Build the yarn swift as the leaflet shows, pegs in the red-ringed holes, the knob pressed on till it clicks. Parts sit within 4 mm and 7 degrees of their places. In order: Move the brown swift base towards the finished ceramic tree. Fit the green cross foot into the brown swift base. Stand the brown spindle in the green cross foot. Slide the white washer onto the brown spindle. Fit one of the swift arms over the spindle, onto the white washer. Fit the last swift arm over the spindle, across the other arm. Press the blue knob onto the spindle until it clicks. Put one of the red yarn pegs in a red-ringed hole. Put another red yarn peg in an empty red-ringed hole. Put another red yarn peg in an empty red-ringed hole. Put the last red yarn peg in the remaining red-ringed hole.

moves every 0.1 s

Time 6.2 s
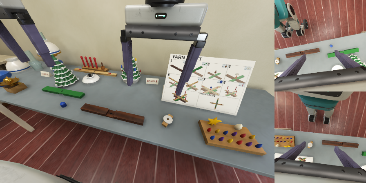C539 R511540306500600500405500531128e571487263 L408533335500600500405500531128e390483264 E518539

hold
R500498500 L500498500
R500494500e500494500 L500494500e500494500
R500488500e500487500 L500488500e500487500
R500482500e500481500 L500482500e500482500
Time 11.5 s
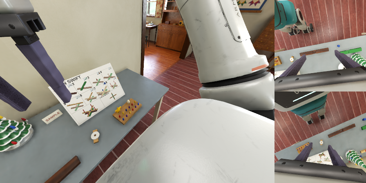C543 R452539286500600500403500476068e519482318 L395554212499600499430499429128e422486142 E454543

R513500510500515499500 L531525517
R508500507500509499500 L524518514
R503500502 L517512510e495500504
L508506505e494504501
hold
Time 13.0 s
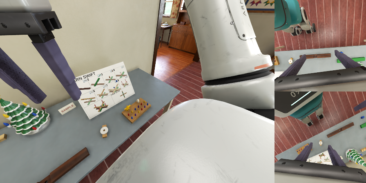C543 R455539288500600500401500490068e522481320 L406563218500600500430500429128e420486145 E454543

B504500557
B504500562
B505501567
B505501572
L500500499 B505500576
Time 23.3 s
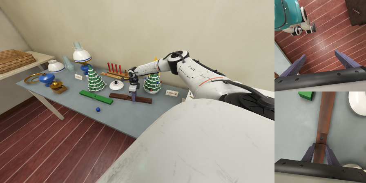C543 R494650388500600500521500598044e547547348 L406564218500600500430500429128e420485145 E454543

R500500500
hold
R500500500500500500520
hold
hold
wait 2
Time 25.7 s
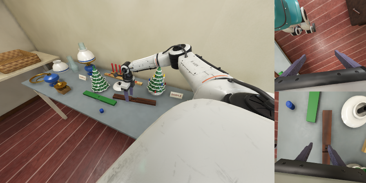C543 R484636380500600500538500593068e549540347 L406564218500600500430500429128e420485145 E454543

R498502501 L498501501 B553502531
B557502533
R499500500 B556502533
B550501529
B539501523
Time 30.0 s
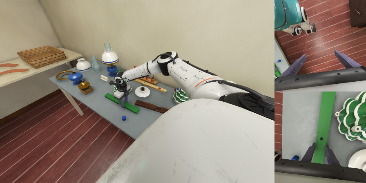C543 R474650372500600500553500585043e535547348 L406564218500600500430500429128e420485145 E454543

R500488499500499500500
R503476497500497500500
R513472490500492500500
R527476480500486500500
R536483474500483500500e542484501
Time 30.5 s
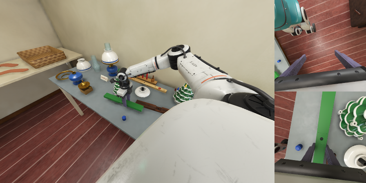C543 R482639366500600501539499592043e545541349 L406564218500600500430500429128e420485145 E454543

R538490471499483500500e543488498
R539494470499483500500e543494495
R540494470499483500500e543497492
R539493471499483499500e541497489 Le499499500
R539494470500483499500e541500487
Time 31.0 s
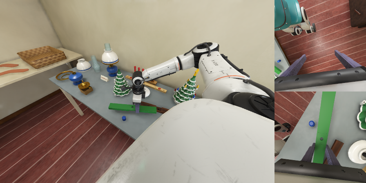C543 R503636350500600500507500600043e569538345 L406564218500600500430500429128e419486145 E454543

R539495470500482500500e542502484
R539494471499483500500
R535494473499485500500
R531495476499486499500
R524496481500489499500
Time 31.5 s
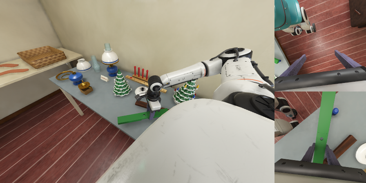C543 R520634336500600500480500598043e591539334 L406564218500600500430500429128e419486145 E454543

R517498487500493500500
R509499493
R502499498499499500500
hold
hold
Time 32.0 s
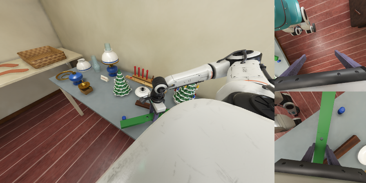C543 R525633333500600500473500596043e596540330 L406564218500600500430500429128e419486145 E454543

hold
B506500501
B517500503
B530500505
B541500506
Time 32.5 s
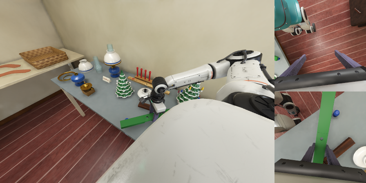C543 R525633333500600500473500596043e595540331 L406564218500600500430500429128e419486145 E454543

B550500508
B557501509
B562501510
B564501511
R500500500 B564501511
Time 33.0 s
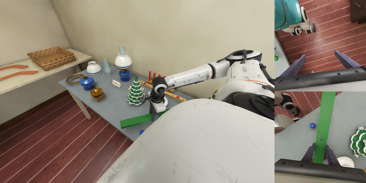C543 R525633333500600500473500596043e599540327 L406564218500600500430500429128e422486143 E454543

B562500510
B556500509
B549500508
B540501507
B529500505
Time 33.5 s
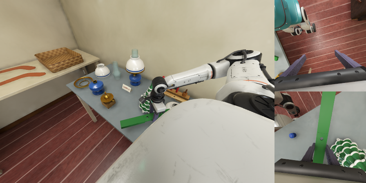C543 R525633333500600500473500596043e596540330 L406564218500600500430500429128e420486145 E454543

B517500503
hold
hold
hold
hold
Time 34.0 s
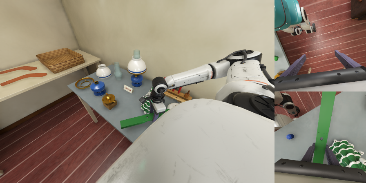C543 R525633333500600500473500596043e595540331 L406564218500600500430500429128e419486145 E454543

hold
hold
hold
R508491505500496500500
R518485511500492500500
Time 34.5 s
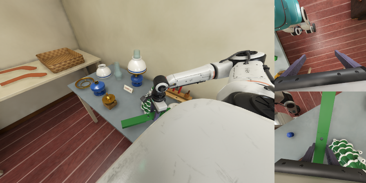C543 R528631334500600500469500595043e597540329 L406564218500600500430500429128e420486145 E454543

R531488519500489501500
R542495524500487500500
R549500521500486500500
R552502514501486499500e527504458
R554502505501486499500e525504454
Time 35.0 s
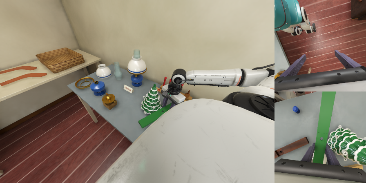C543 R552629344499600500447500585043e613541309 L406564218500600500430500429128e419486145 E454543

R554501498500485500500e522502451
R554502492500485500500e517497452
R553503487500485499500e514494452
R550502481500485499500e510493452
R547502474500486500500e507488450
